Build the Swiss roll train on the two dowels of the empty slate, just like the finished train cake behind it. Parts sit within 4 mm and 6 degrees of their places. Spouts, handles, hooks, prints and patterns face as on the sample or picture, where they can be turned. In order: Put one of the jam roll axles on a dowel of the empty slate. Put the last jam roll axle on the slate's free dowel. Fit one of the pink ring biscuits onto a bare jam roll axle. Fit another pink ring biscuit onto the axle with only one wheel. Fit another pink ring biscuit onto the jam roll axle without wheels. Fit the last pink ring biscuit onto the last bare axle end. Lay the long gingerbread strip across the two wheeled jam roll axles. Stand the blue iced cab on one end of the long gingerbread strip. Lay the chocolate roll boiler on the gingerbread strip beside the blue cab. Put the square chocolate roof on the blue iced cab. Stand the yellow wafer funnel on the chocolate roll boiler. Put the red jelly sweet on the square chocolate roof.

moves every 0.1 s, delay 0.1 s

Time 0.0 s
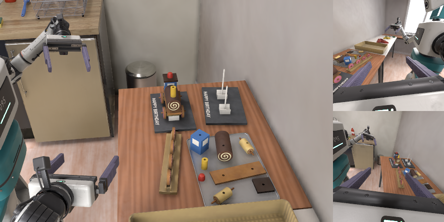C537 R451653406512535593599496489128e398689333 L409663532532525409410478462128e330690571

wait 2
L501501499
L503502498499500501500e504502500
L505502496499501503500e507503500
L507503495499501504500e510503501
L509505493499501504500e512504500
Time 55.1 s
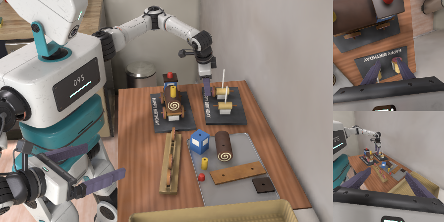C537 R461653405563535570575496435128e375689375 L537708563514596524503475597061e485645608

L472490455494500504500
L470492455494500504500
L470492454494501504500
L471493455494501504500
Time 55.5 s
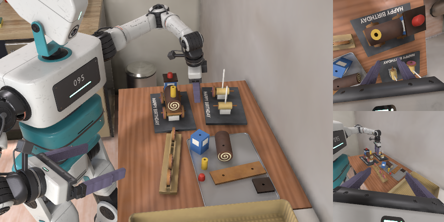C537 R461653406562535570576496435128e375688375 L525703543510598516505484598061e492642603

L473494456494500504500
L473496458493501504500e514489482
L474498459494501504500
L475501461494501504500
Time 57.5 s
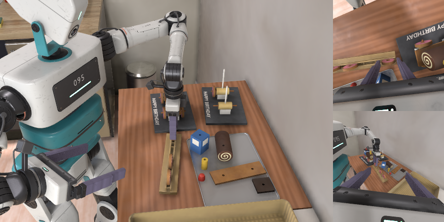C537 R461653405563535570575496435128e375688375 L504722509500600500508500600061e506643583

L500505500
hold
hold
L500500500500500500488
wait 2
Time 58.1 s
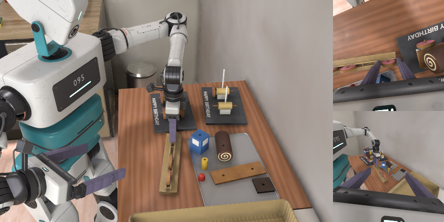C537 R461653405563535570575496435128e375688375 L504724509500600500508500600061e506643583

hold
hold
hold
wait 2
L500494500
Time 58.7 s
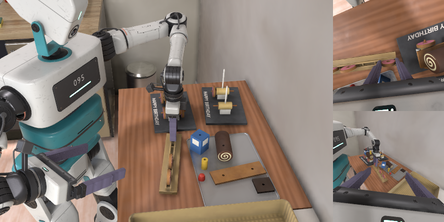C537 R461653405563535570575496435128e375688375 L504724509500600500508500600051e506643583

L500488500
L501482500
L502476501
L506468506
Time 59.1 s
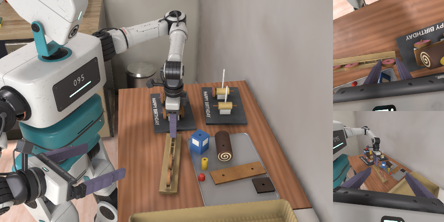C537 R461653405563535570575496435128e375688375 L504716509500600500508500600051e506641584

L511462511501500500500
L519462518503499500500
L527466525504499500500
L533473531505499500500e490493514
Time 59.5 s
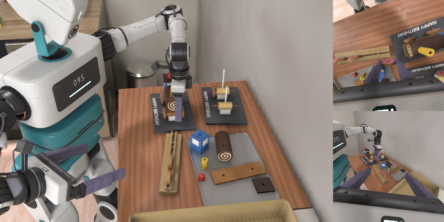C537 R461653405563535570575496435128e375688375 L512700517500600503507497600051e502637589

L536480535505499500500e491496512
L537486536505499500500e493499509
L538490536506499499500
L539492537506499499500
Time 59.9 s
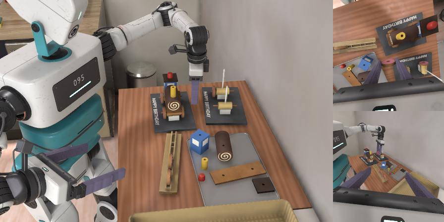C537 R461653405563535570575496435128e375689375 L528693532500599510505490599051e499636594

L540494537506499499500
L540495538506499499500
L540495538505499499500
L540495537505499499500
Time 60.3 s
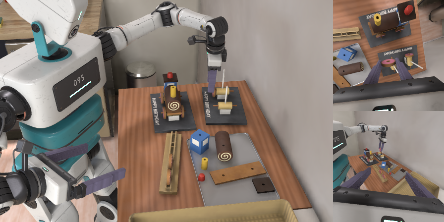C537 R461653405563535570575496435128e375688375 L545690549499599517504483598051e498637595

L539496537506499498500e505496493
L538499536506499498500e505494492
L538501534506499498500
L535508533506499499500
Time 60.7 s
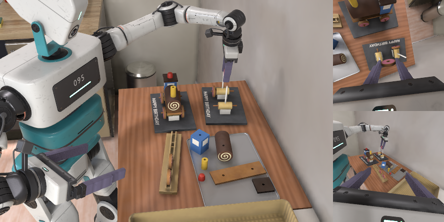C537 R461653405563535570575496435128e375689375 L561689565499597524502476597051e500635591

L532514530505500499500
L528522527504500498500
L523528523504500498500
L518533517
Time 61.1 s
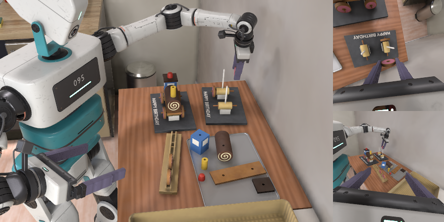C537 R461653406563535570575496435128e375688375 L572698577499595530501470595051e504638587

L513535512502500499500
L507536508502500499500
L504535505
L501531503
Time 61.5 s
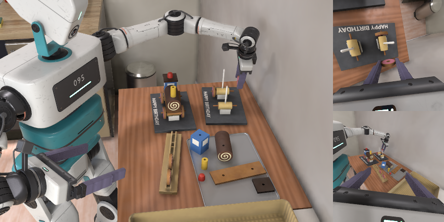C537 R461653405563535570575496435128e375688375 L576713581500595532501468595051e506643585

L499527502
L497520501
L496513500
L496506500
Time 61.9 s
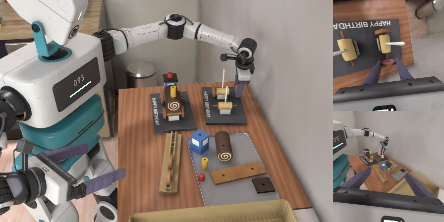C537 R461653405563535570575496435128e375688375 L575722581500595532501468595051e505646586

hold
hold
hold
L497499500
L493499500501499500500
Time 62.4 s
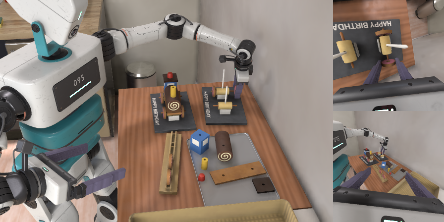C537 R461653405563535570575496435128e375688375 L574723582500595532501468595051e505646587

L492500500
L492500500500500500500
L492500500
L493500500
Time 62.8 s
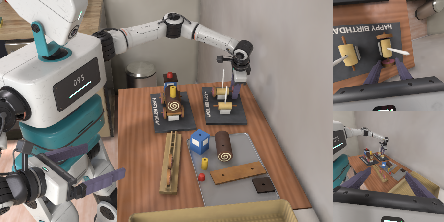C537 R461653405563535570576496435128e375688375 L571723582500594533500467594051e503646590

L493500500
L494501500500500500510
hold
hold
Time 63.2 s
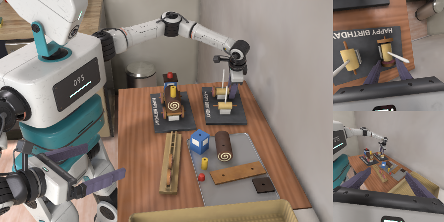C537 R461653405563535570576496435128e375689375 L568723582501594533500467594051e501646592

L499500500
L499500500
hold
hold
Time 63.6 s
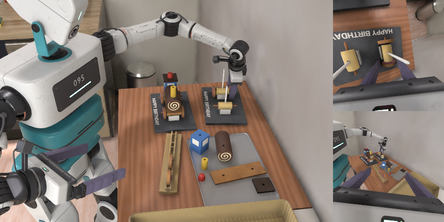C537 R461653405563535570575496435128e375688375 L568723581500594533500467594061e501646592

hold
hold
hold
hold
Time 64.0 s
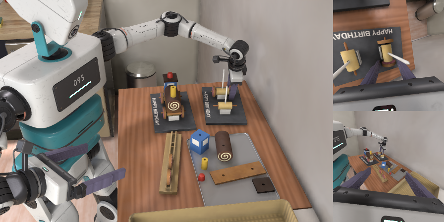C537 R461653405563535570575496435128e375688375 L568723582500594533500467594061e501646592

hold
hold
hold
hold
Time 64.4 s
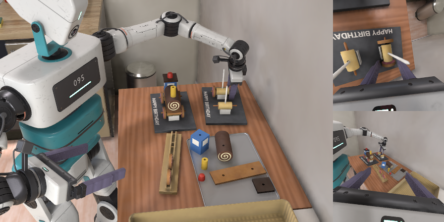C537 R461653405563535570575496435128e375688375 L568723582500594533500467594061e501646592

hold
hold
hold
hold
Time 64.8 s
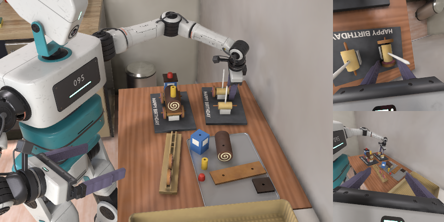C537 R461653405563535570575496435128e375688375 L568723582500594533500467594061e501646592

hold
hold
hold
hold
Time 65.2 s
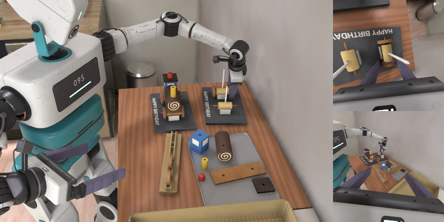C537 R461653405563535570575496435128e375688375 L568723581500594533500467594061e501646592

hold
hold
hold
hold
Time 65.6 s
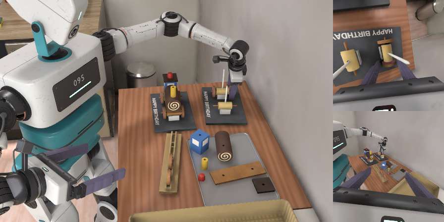C537 R461653405563535570575496435128e375688375 L568723581500594533500467594061e501646592

hold
hold
hold
hold
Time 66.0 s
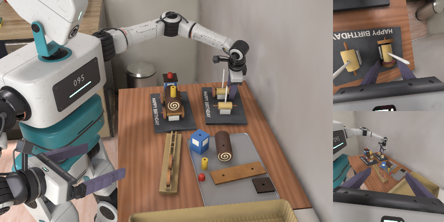C537 R461653405563535570575496435128e375688375 L568723582500594533500467594061e501646592

hold
L500495500
L500488500
L500478500
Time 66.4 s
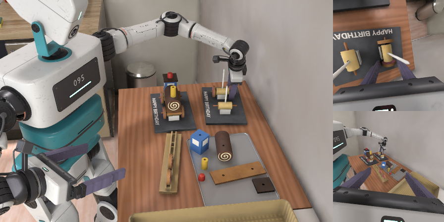C537 R461653405563535570575496435128e375688375 L568722582500594533500467594061e501645592

L500470499
L499461498500498500500e500486499
L497455496500496500500
L495451492499494500500
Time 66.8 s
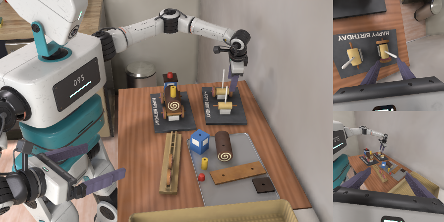C537 R461653406563535570575496435128e375688375 L568707581500595532498468595061e500640593

L493453489499492499500
L490461485499488498500
L487471481498485498500
L485484479497483498500
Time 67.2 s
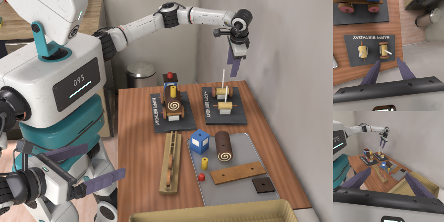C537 R461653405563535570576496435128e375689375 L564689575498595530483470594061e501635591

L485494478497482498500
L485501477497481498500
L485504476497481497500
L485506477497482497500
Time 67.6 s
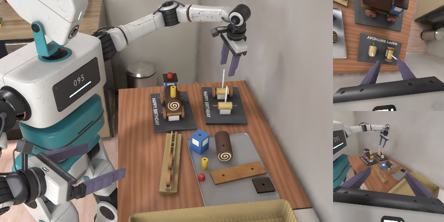C537 R461653405563535570576496435128e375688375 L557686565494597525457475587061e501636591

L485506477497482497500
L485506477497481498500
L485506477496481498500e499498501
L486505476496482497500
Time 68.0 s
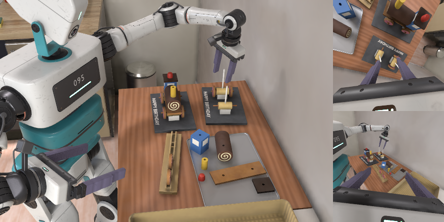C537 R461653405563535570575496435128e375689375 L551689555492598519434481573061e500636591

L486505476497482497500
L485505476497482497500
L485505476496481497500
L486505477496481498500
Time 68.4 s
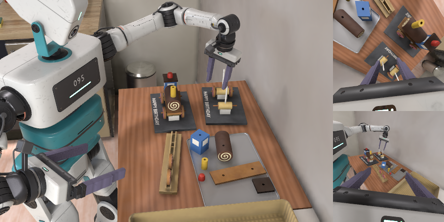C537 R461653405562535570576496435128e375689375 L545691545493599513416487553061e500637592

L486505477497482498500
L486506477497482497500
L486505477497482497500
L486505477496481497500
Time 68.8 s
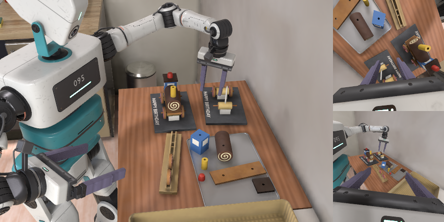C537 R461653405563535570575496435128e375689375 L539693536495600507405493531061e500637592

L486505476496481497500
L486505477497482498500
L487505477497482498500
L487505477497481497500
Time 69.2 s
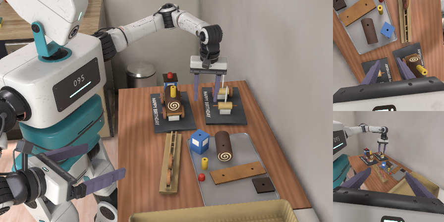C537 R461653405563535570575496435128e375689375 L532695525498600501400498501061e501638591

L486505477497481497500e502496497
L486505477496482497500
L487505477496482497500
L487505477497482498500
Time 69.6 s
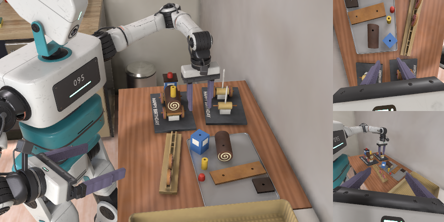C537 R461653405563535570575496435128e375688375 L527698514504600496404502473061e503636588

L487505477497482498500
L487505477497481497500
L487505478497481497500
L487505478497482497500
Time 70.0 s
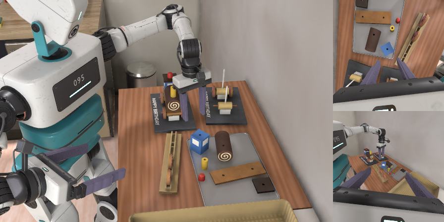C537 R461653406563535570575496435128e375688375 L521700504509599494415505447061e506635582

L486505478497482497500e507493483
L486505478496481497500
L487504478496481497500
L487504478497482498500
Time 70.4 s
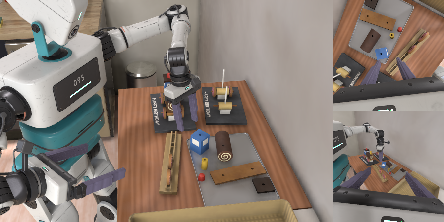C537 R461653405563535570575496435128e375688375 L515702495516598493433505426061e509633573

L487505478497482497500
L487505478497482497500
L486505478497482497500
L487505478497481497500
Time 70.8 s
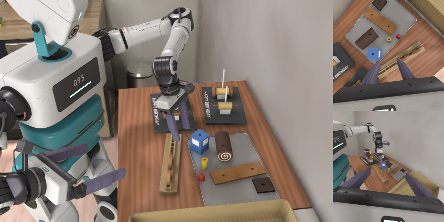C537 R461653405563535570575496435128e375688375 L509704485522597494456504411061e513631560

L487506478497481497500
L487507479496482497500
L487508480496483498500e500498468
L491509486498487499500
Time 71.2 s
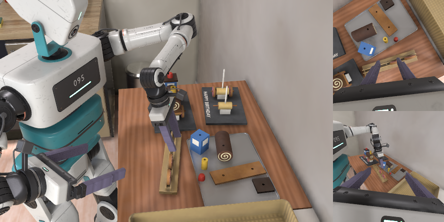C537 R461653405563535570575496435128e375688375 L504707476528596496482501402061e514631545

L495509491499492499500
L497506496
hold
hold
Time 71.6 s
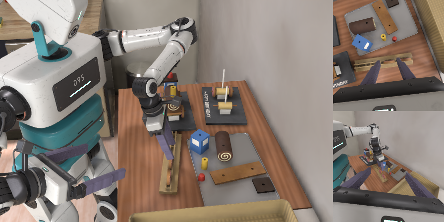C537 R461653405563535570575496435128e375688375 L501710472529596498492500400061e513631540

hold
hold
hold
hold
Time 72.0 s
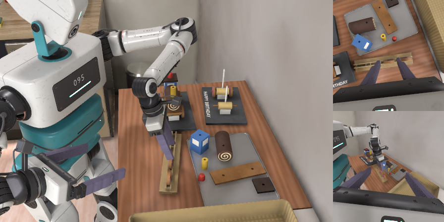C537 R461653405563535570575496435128e375688375 L501710472529596498492500400061e513631541

hold
hold
hold
hold
